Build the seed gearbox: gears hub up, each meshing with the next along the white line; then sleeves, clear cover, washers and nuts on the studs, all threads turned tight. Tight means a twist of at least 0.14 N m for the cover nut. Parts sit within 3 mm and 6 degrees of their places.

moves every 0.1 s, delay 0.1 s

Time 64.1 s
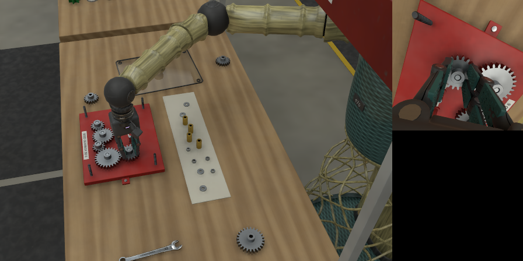C545 R448756490500600500407500464028e516700590

R500493500
R501486502
R509482514
R518482528500500500508e508495534
R524488540e513500546
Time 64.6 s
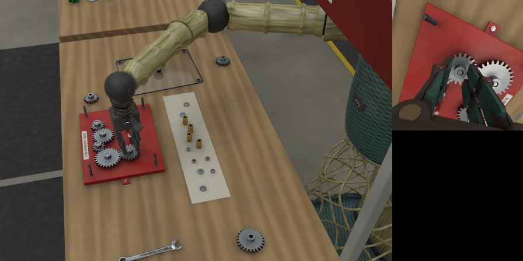C545 R449751493500600500407500464027e517698593

R528495546
R530499547500501499500
R530499547
R530499547
R530499547500501499500e526501547
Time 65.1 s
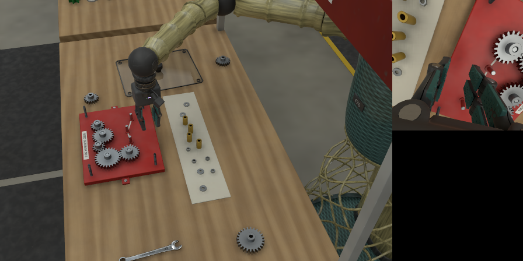C545 R464748517499600500406499465035e526697620

R530500547e529502547
R529500548e531502545
R530500548
R530500547501501499500
R530500547
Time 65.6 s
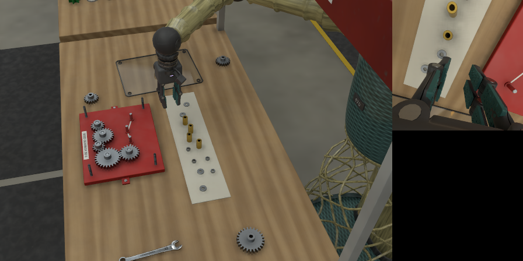C545 R480748543499600499406499466035e543697646

R530500547
R530500547e541499537
R530500547500501499500
R529500547
R529499547
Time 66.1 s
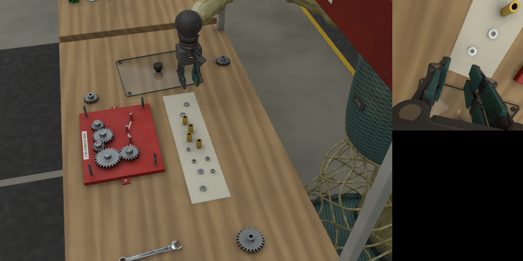C545 R496748569499600499406499467035e566696668

R530499547
R530499546
R530500546501501499500
R529500546
R529500546500501500500
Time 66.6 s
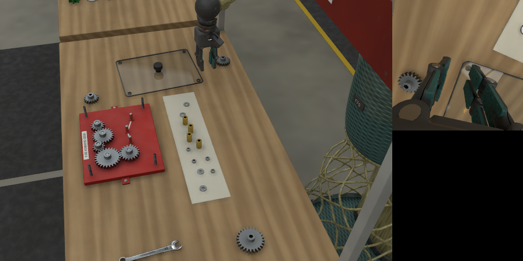C545 R512748595500600500405500468035e594692684

R529502545
R526508541
R522513534e542493507
R513516521e525493504
R506514509
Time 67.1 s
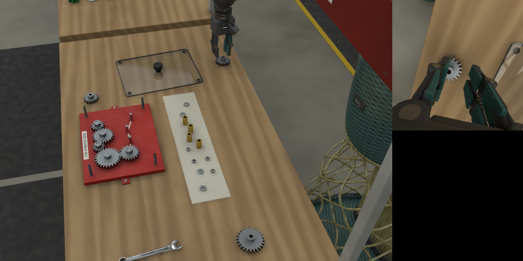C545 R527752618499600499405499469035e622689692

R501508502501501499500
R500502500
R500499500500500500500
hold
R500499499
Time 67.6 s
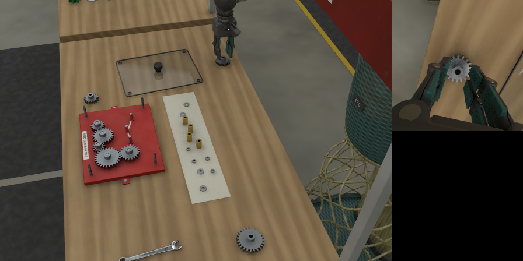C545 R528756621500600500405500469035e625688693

hold
hold
hold
R500500499
hold
hold
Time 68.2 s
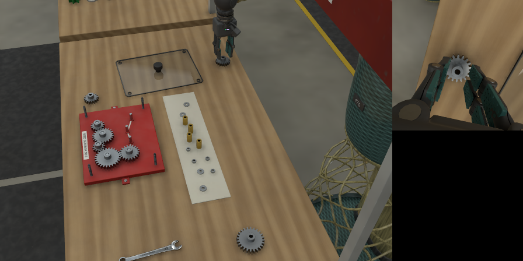C545 R528756621500600500405500469035e625688693

R500499499
hold
R500502499
R501507500
R501510500500501500500
R501511500
R501509500
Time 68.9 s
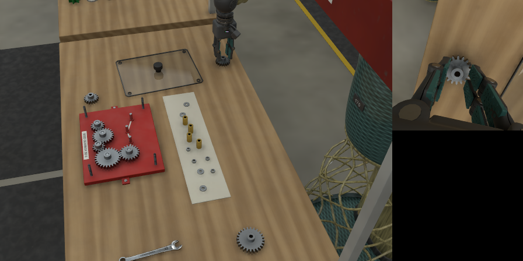C545 R528759621500600500405500470035e624688693

hold
R500500499
R500499499500500500478
hold
hold
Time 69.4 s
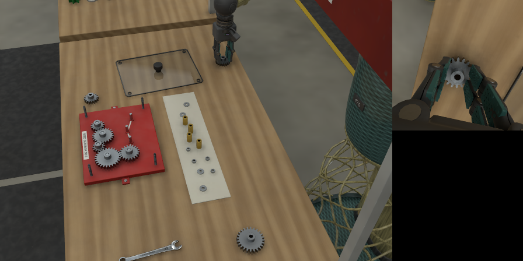C545 R528761621500600500405500470035e624689693

hold
hold
R500500499500500500491
hold
hold
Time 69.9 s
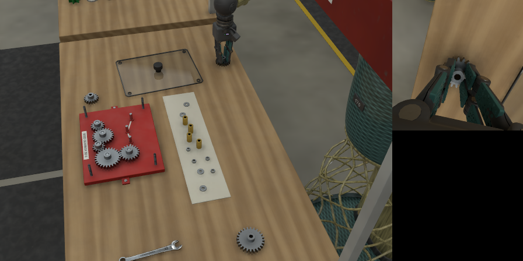C545 R528761621500600500405500470020e624689693

R500494499
R499487498
R496475494
R491466486
R482470474
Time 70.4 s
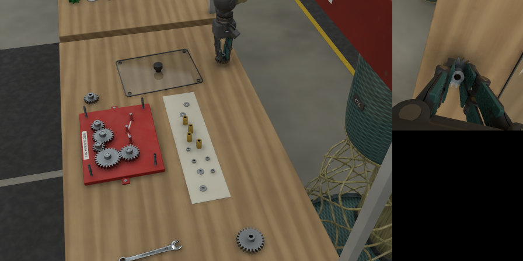C545 R527756620500600499405500470019e623689692

R475479464
R471489459501499500500
R470496457
R471499457
R471499457
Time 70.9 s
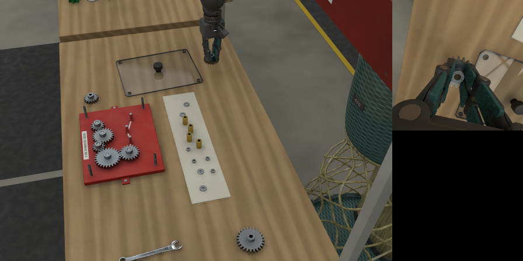C545 R514746601501600500405501469019e599691686

R470499456e451507476
R470499457e452508474
R471500457500499501500e454506472
R471498457e455504469
R471498457
